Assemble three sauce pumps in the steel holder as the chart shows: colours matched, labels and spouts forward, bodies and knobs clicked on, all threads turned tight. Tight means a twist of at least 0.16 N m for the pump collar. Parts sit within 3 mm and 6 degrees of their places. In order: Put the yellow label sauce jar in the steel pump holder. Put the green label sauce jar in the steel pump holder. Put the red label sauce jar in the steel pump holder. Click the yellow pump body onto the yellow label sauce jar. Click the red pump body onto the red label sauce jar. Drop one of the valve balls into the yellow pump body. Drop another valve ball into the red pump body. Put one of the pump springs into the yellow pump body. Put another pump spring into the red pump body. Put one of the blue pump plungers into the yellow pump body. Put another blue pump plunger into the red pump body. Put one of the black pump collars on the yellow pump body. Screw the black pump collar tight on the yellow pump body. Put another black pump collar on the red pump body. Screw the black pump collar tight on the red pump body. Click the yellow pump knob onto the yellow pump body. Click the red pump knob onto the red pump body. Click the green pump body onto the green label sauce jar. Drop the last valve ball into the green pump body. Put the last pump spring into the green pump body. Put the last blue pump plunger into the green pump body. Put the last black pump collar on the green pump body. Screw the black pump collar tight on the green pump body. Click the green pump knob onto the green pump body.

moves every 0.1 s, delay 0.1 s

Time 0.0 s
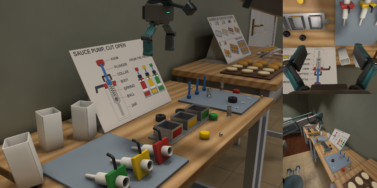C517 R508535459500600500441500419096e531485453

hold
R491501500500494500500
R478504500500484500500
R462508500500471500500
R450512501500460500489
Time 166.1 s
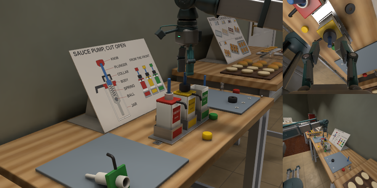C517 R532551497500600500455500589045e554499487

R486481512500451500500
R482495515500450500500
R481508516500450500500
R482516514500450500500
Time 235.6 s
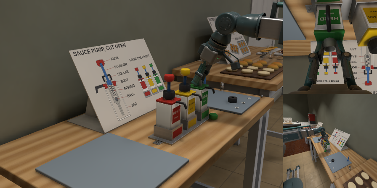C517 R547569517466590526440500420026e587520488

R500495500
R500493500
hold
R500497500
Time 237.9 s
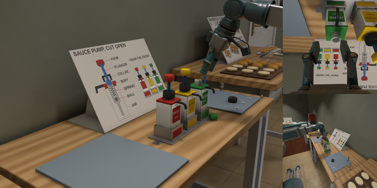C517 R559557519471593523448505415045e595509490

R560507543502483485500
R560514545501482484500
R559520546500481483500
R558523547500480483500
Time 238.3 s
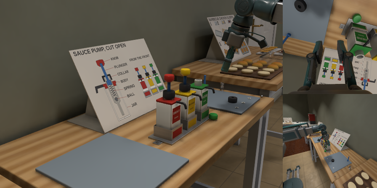C517 R580561534484597520469514406030e606510505

R557526548499479482500
R556528548498479482500
R555530548498479483500
R554531547497479483500
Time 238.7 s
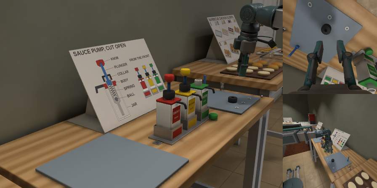C517 R600571552499599516498516401030e614517522

R553533546496479484500
R551536546495480485500
R549541545495481486500
R546543542495483487500
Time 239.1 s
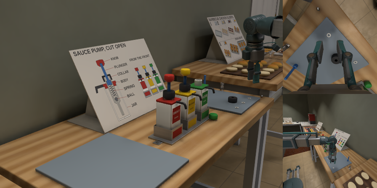C517 R616581566512598512522509403030e620524535

R537542532496486489500
R525537521497490492500
R513524511498494495500
hold
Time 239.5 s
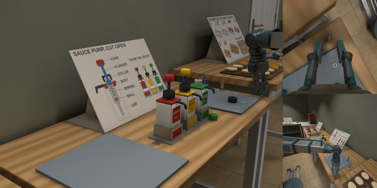C517 R629596577523597510539500408030e626539549

hold
hold
R501507500
R502513500501500500500
R503514501
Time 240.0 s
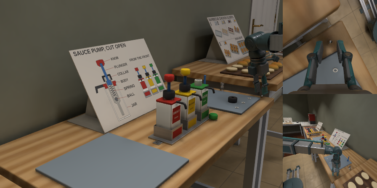C517 R629597578523597510540500408030e626540549

R502510501
R501506500
hold
hold
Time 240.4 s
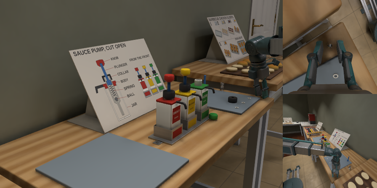C517 R630602578523597511540500408030e626544549

R500500500500500500470
hold
hold
hold
hold
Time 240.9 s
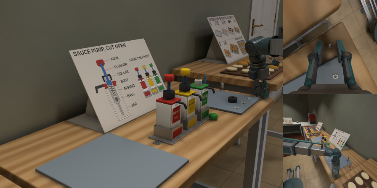C517 R630602578524597510540500408018e626544549

hold
hold
hold
hold
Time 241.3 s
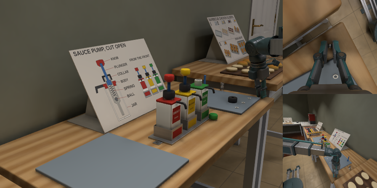C517 R630602578524597511540500408010e626544549

hold
R495485497
R487469493
R474457484
R462454475
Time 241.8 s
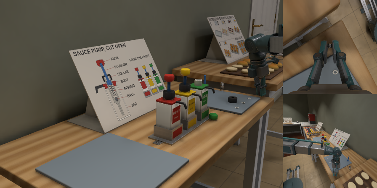C517 R627595576523597511540501408010e623536547

R453458467
R448462463
R445467461
R443470460
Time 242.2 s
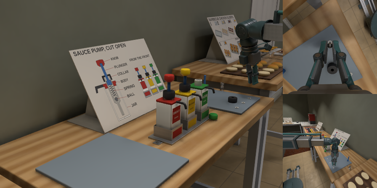C517 R611580565524597511540501408010e608524535

R442474459
R442476458
R442478457
R441480457
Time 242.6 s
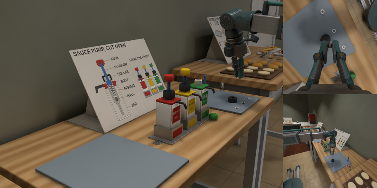C517 R593571551524596511540501408010e595518526

R441482457
R441483457
R440485457
R440487456
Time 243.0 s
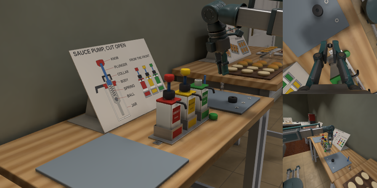C517 R569563534524596511540501408010e572511510

R443492458
R449496462
R464505474
R480513485
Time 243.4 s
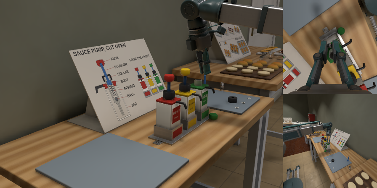C517 R549561519524596511540501408010e556509499

R492513495
hold
hold
hold
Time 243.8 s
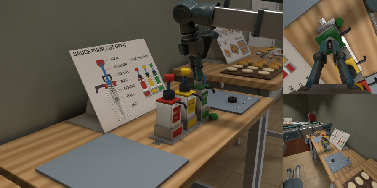C517 R546564516524597511540500408010e554512498

R501500500500500500513
hold
R500500500
hold
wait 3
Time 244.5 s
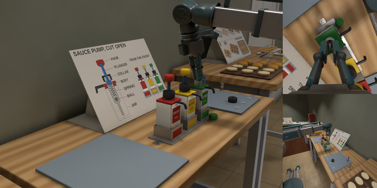C517 R546564516524597511540500408014e554512498

hold
hold
hold
hold
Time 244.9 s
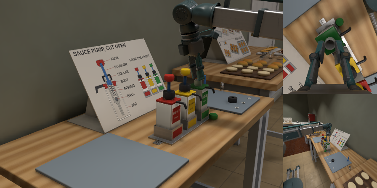C517 R546564516524597511540500408023e554512498

hold
hold
hold
R502488507499499501500
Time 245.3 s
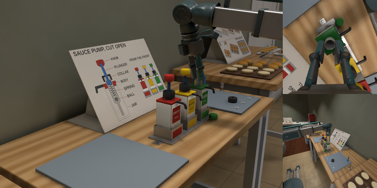C517 R546564517524597511540500408023e554512498

R505479517
R514479536498497502500
R524488553498496503512
R532499565497495504500
